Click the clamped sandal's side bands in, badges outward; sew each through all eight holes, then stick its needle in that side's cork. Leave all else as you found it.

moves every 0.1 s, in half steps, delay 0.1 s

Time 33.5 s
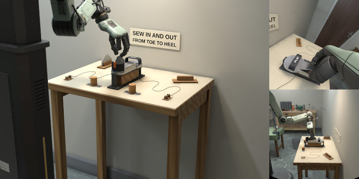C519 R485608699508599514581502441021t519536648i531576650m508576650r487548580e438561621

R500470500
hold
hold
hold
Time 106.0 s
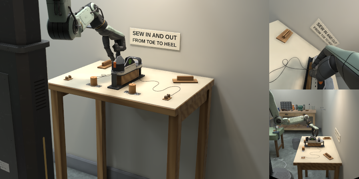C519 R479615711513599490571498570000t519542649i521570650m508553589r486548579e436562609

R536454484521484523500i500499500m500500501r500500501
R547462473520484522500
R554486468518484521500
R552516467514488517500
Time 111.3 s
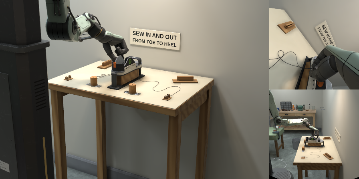C519 R485622710540590483560488579002t519540649i522571650m508552590r486548580e435562609

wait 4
Rt500502500i500498500
Rt500505500i500495500
Rt500505500
Rt500505500i500495500
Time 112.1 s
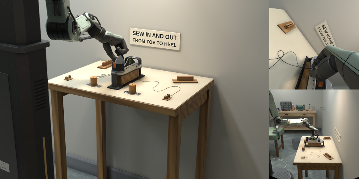C519 R485622710540590483560488579000t519542649i522570650m508552590r486548580e435562609

Rt500504500i501495500
Rt500504500i501495500
Rt500501499i500497499r500500499
Rt501507498i501492498m500500497r500500497
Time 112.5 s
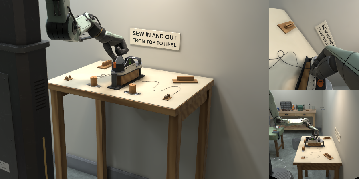C519 R485622710540590483560488579000t519546649i522565651m508552590r486548580e435562609

Rm500499496r500500496
hold
Rm500500496r500500496
Rm500500496
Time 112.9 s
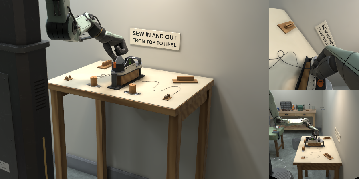C519 R485622710540590483560488579000t519546649i522563651m508552586r486548576e435562609

R499500502m500500496r500500497
Rm500501497r500501498
hold
R500502500
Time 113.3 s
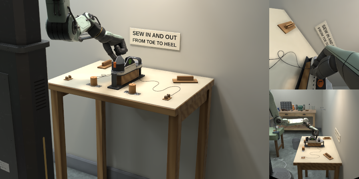C519 R485622711540590483560488579000t519546649i522563651m508552582r486548573e435562609

R498504499m500500499r500501499
R497504501
hold
hold
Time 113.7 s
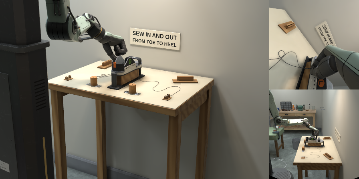C519 R484622711540590483560488579000t519546649i522563651m508553580r486550572e435562609

hold
R499500497501496503500
R499498497500492504500
R498500499497492501500
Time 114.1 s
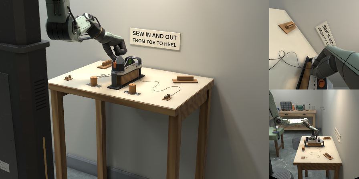C519 R484623711539591484560488579000t519546649i522563651m508553580r486550571e435562608

R497502501496496495500
hold
hold
hold
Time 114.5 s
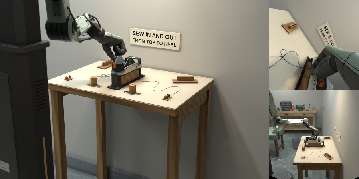C519 R484623710541590483557489582000t519546649i522563651m508553580r486550571e435562608

hold
Rt501506498i501495498m500500501
Rt501501499i500500499m500500504r500499503
Rt501496500i499507500m500500507r500499506
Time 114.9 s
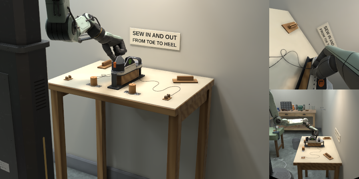C519 R484623710541590483557489582000t519546649i522563651m508553580r486550571e435562608

Rt501496500i498511501m500500508r500498508
Rt501496500i498514501m500500506
Ri499505500
Ri500500499
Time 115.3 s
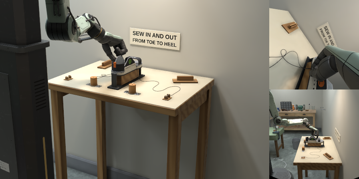C519 R484623710541590483557489582003t520541649i521574651m508553589r486548580e435562608

hold
hold
hold
R492492502500504500500
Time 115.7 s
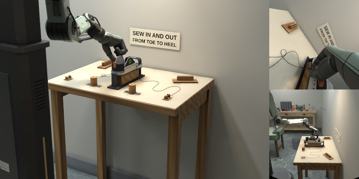C519 R484623710541590483557489582003t520540649i521572650m508553590r486548580e435562608

R484486505501508503500
R480488503502516508500
R480494498503524511500
R483500498503526511500
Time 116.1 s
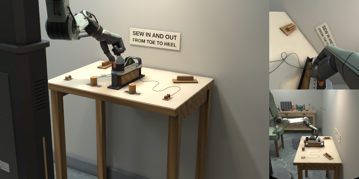C519 R480620711535592481564491576003t520540649i521572650m508553590r486548580e434562610

R489506496503524511500
R496514495501518510500
R500518496499512506500
R501512498501506503500
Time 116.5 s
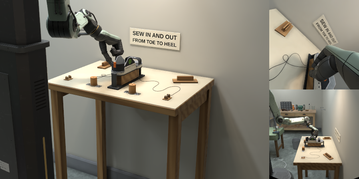C519 R478623710525594478576495565003t520540649i521572650m508553590r486548580e434561614

hold
hold
hold
R502500496
R505500496
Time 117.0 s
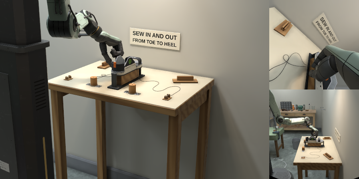C519 R478624710524594478577495563003t520540649i521572650m508553590r486548580e434561615

R506498497
R504498497
hold
hold
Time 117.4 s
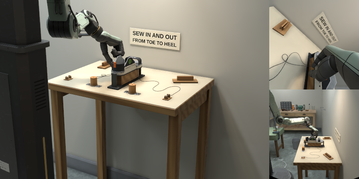C519 R479623709524594478577495563003t520540649i521572650m508553590r486548580e435561614

hold
hold
R500486504504496505500
R500470509511490513500t500502500i500499500
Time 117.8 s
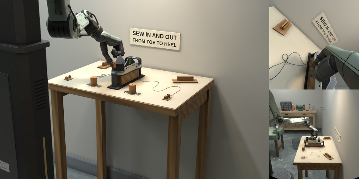C519 R479624709524594478577495563003t520540649i521572650m508553590r486548580e435561614

R507460508514486519500t500503499m500500499r500500499
R513456505518484521500i500498499m500500498r500501498
R521452500520482522500t499502500i500498500m500499500r500501500
R529454493521482523500t500501500i500499500m500500499r500501500
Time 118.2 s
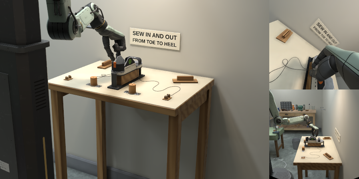C519 R479615711514599490571498570000t520543648i521571650m508553589r486548579e436562608

R539454483521484523500m500500499r500500499
R547462473520484522500m500500501r500499501
R551486469518484521500i500499500m500500501r500499500
R551516469514488517500m500500499r500500499
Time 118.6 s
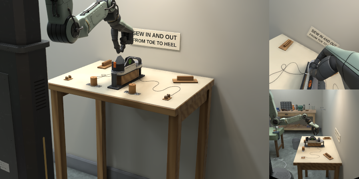C519 R487606709496600506561498579000t520544648i522569650m508552588r486549579e438563602

R533538482509494509500
R507550495503498504500m500500498r500501498
R495546502i500501500m500500502r500500502
R493536505
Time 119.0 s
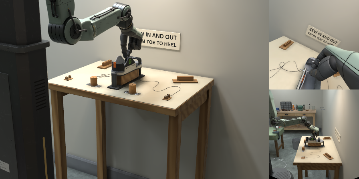C519 R494612705487598512557497582000t520544648i522568650m508553587r486549577e440563599

R494528503
R495520502
R497512501
hold
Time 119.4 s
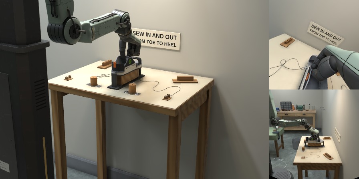C519 R492619705487598512557498582000t520544648i522569650m508553590r486549580e439563599

hold
Rt500499501
hold
Ri500500501
hold
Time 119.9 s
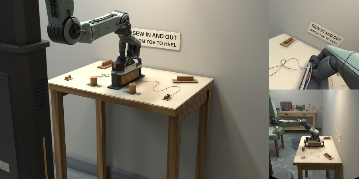C519 R492620705487598512557497582000t520543649i522569650m508553590r486549580e439563599

hold
hold
R500502500
hold
R497502501
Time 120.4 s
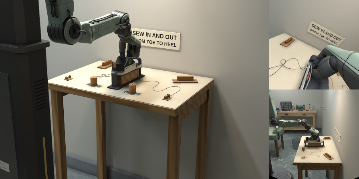C519 R492620705487598512557497582000t520543649i522569651m508553590r486549580e439563599

hold
hold
Ri500500499
hold
hold
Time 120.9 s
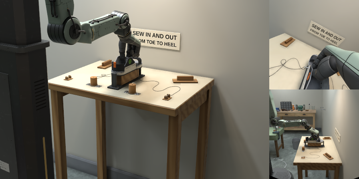C519 R492620706487598512557497582000t519543649i522569651m508553590r486549580e439563599

Rt500503499i500499500
Rt500506500i500497501
hold
Rt500505500i500495500
Ri501496499m500500499r500500499
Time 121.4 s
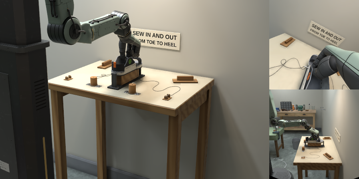C519 R492620706487598512557497582000t519547649i522567651m508553590r486549580e439563599

Rt501503499i501495499m500500498r500500498
Rm500500497
R500500500t500502499r500500498
Rm500500498
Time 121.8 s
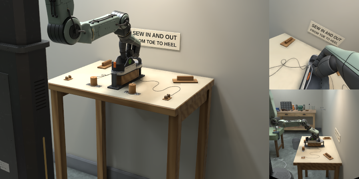C519 R492620706487598512557497582000t520550648i522564651m508553588r486549578e439563599

Rm500500499
Rt500499500i500499500m500500501
Ri500501500m500500501r500500501
hold
Rt500498500i500502500
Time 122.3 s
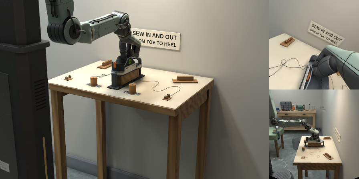C519 R492620706487598512557497582000t519550648i522562650m508553587r487549577e439563599

Ri499504500
Rt500496500i499511502
Rt500494500i499513500m500500501
Rt500494500i499514500m500500502r500500501
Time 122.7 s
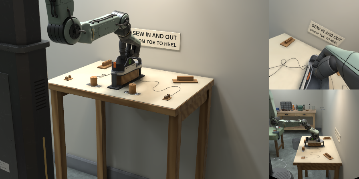C519 R492620706487598512557497582000t519547648i522564651m508553587r486549578e439563599

Ri499507498
R502496501i499502500r500500501
R507480499i499504501m500500501r500500501
R510458499t501501500i500502501m500500499r500500499
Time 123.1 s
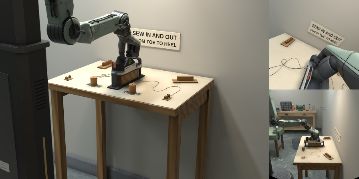C519 R492619705487598512557497582000t519542648i521571650m508553589r486549579e439563599

R505438498499500497500m500500498
R496430503497500494500t500498501i500499500m500500501r500500501
R480450512492500486500
R466476520486502476500
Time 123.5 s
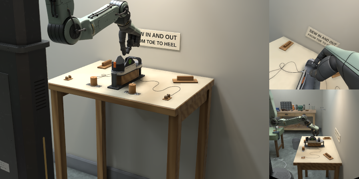C519 R492606705491599511557496582001t519542649i522572650m508553589r486549579e439563599

R466496520483502472500
R476506514484502471500
R484514509484502471500
R487516507484502471500
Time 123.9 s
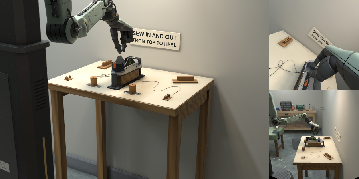C519 R487606708513599499557494582002t519541649i521572650m508553590r486549580e437563601

R488518505484502471500
R488520505486500472500
R489520508486500472500
R490520506484502471500
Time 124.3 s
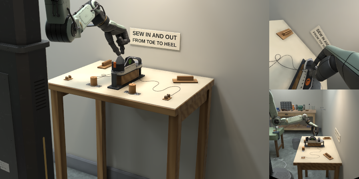C519 R485610709534593488556490582002t519541649i521572650m508553590r486549580e435563604

R490520506483502472500
R491520504483502472500
R491520504484502471500
R491520504487502474500
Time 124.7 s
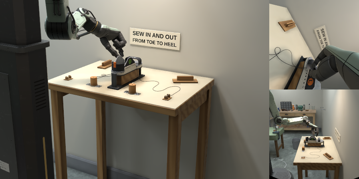C519 R484614710554581476555488582002t519541649i521572650m508553590r486549580e434562610

R494510503493502484500
hold
R500500500
hold
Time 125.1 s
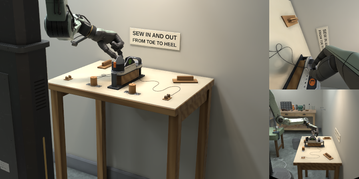C519 R483615710561574472555486582002t519541649i521572650m508553590r486549580e432561614

hold
hold
hold
hold
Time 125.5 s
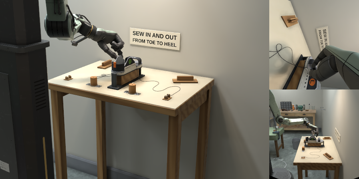C519 R483615710561574472555486582002t519541649i521572650m508553590r486549580e432561614

R505492496507498513500
R507482495513498526500t500503500i500499500
R511478492516500529500t500502500i500498500
R513478493516500529500t500503499m500500498r500500499
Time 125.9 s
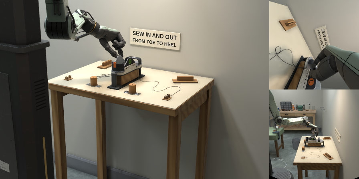C519 R484613710551583477556488582001t519542649i521571650m508553590r486549580e433562611

R510478494516500529500t500502500i500499500m500500499r500499500
R509478496518500530500t500501500r500499500
R512480495518500530500t500502500i500499500m500500499r500500499
R513482493516498529500t500501500m500500501r500501500
